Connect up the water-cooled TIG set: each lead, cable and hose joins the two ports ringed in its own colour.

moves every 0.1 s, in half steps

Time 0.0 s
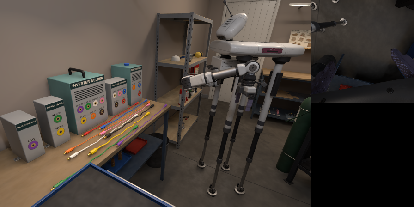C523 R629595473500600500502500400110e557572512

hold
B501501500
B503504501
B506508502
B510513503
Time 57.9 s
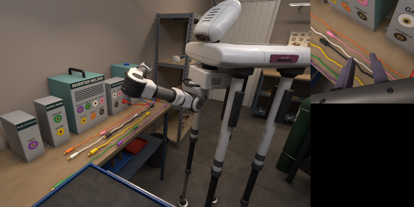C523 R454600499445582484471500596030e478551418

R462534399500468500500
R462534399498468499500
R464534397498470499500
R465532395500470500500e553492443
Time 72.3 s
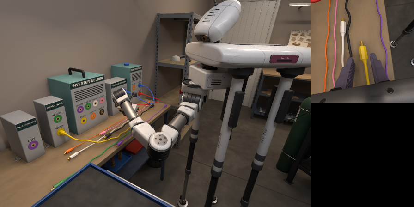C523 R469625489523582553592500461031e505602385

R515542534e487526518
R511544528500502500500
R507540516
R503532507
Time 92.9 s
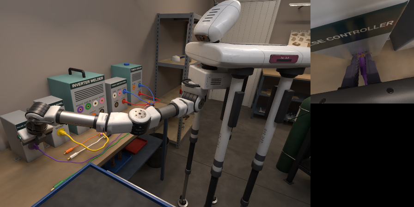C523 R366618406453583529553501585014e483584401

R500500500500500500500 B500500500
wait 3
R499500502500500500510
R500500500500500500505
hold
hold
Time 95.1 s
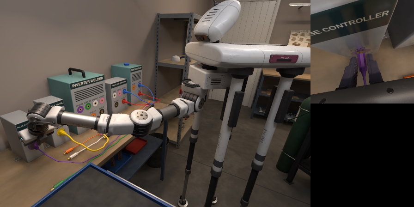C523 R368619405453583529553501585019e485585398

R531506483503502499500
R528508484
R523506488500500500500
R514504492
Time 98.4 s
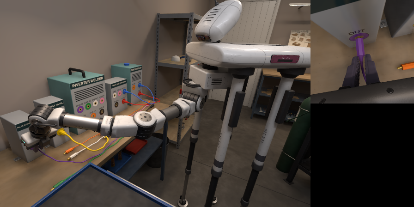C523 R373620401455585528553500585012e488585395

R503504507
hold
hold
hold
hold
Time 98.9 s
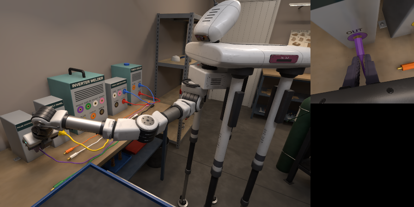C523 R374620402453583529553500585011e491587393

hold
R500500500500500500500
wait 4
R496502507
R491502511
R487502518
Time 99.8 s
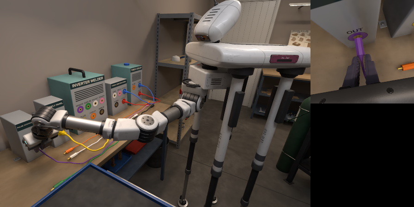C523 R374620402453584529553500585012e491587393

R482502522
R478502529
R478504533
R478504533
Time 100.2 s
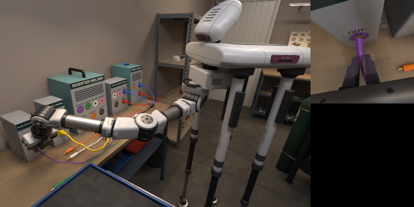C523 R373620401454585527551500586012e489586394

hold
hold
R472504539
R467504543
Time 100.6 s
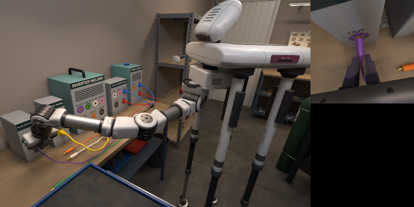C523 R373620401455585526551500586012e489586394

R466504545
hold
hold
R487502522
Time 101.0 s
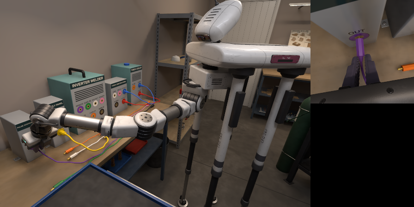C523 R373620402455585526551500586012e488585395

R503500502
R506504494
R504502498
hold
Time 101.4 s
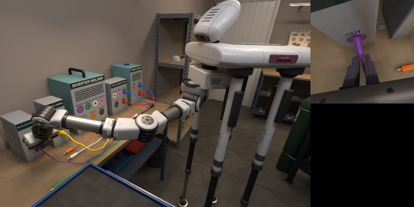C523 R374620402453584529553500585011e490587393

hold
hold
hold
hold
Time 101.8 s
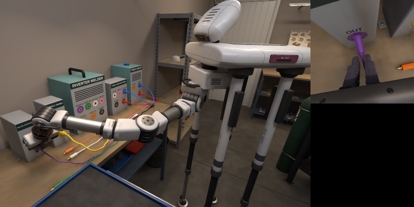C523 R374620402453583529553500585011e491587393

R500500500500500500513
hold
hold
hold
hold
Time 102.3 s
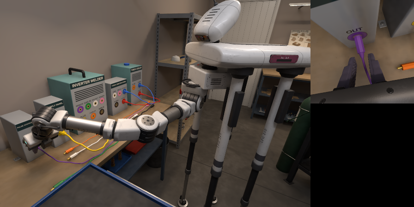C523 R374620402453583529553500585024e491587393

hold
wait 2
R507484497
R516466496500502500503
R541454506500512500500
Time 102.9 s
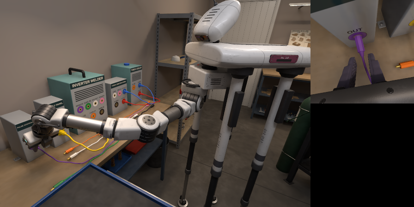C523 R376617401453583529554500584024e492585391

R564456522500524500500
R577464534500532500500
R583476545502538501500
R582488553502540501500
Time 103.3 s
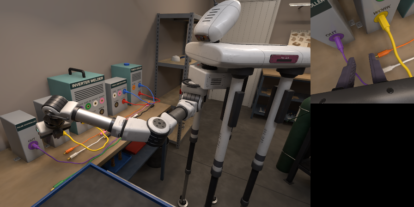C523 R391609407460583539570501571027e502586384

R581496560503540499500
R578504565501542498500
R573512569501542498500
R568518573503542499500
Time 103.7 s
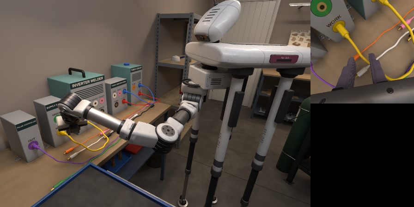C523 R407610421473583549588501548027e509590380

R567520575502540501500
R569522576500540500500
R569522576501540498500
R569520576503542499500
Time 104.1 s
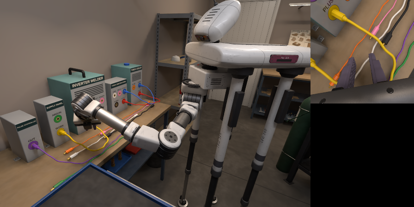C523 R422614437488583555598501520027e511596379

R569520571503540499500
R572518571501540498500
R573518569501540498500
R573518569501540498500
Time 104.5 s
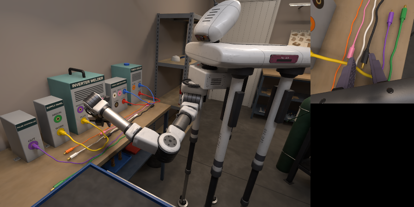C523 R435618450503583556600500494027e511601380

R575516566500540500500
R575516566500540500500
R573516562503538499500
R559512549501530498500
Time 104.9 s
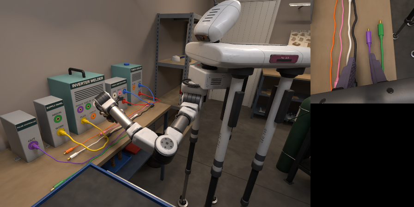C523 R451621464519582553594500466027e509604382

R540508535501522498500
R521504519
R506502506500504500500
hold
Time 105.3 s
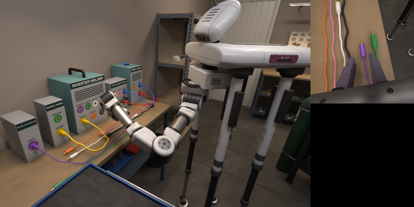C523 R459623470527582551588500453027e508605384

hold
R505508508
R510520518
R515534530501502498500
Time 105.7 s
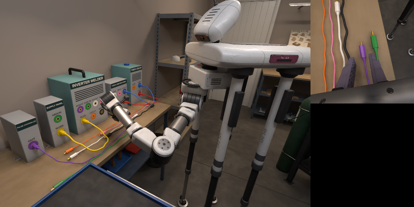C523 R460625472527582550588500453027e508607384

R516540535
R513542529
R509538517
R503530507
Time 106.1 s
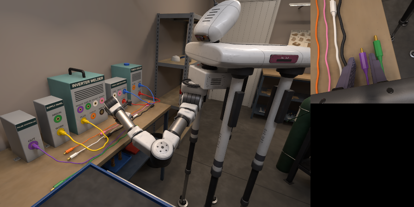C523 R462633478528582550588500452027e508612386

R502522501
R500512500
hold
hold
